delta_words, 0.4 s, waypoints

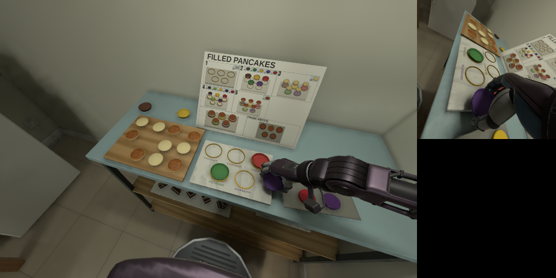R 201 461 202, 1 100 0, -65 1 76, 57, tips 12 5 104, 18 74 105, 3 75 105, -10 71 103, -23 71 91. Base. Camera 508, 0 77 63, 100 0 0

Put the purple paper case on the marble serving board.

R left 72 down 5 away 19 ccw 12 close 3t500502500i500499500m500499500r500500500l500500500
